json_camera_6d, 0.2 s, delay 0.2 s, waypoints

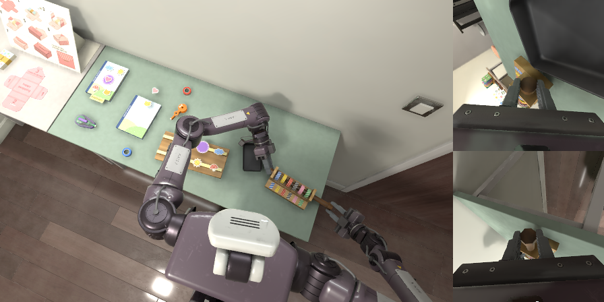R 432 234 1091, -38 -45 81, -46 85 26, 26. L 186 80 1141, 30 91 28, 39 -39 84, 28. Base. Camera 1151, 1 -32 -95
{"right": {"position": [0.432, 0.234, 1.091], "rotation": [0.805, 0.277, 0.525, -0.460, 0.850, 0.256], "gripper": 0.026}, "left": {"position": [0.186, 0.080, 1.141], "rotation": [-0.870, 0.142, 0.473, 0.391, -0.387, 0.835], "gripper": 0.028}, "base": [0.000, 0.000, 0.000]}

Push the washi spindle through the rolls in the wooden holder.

{"right": {"position": [0.402, 0.217, 1.096], "rotation": [0.868, 0.156, 0.472, -0.391, 0.800, 0.455], "gripper": 0.018}, "left": {"position": [0.186, 0.080, 1.141], "rotation": [-0.865, 0.139, 0.482, 0.397, -0.398, 0.827], "gripper": 0.020}, "base": [0.000, 0.000, 0.000]}
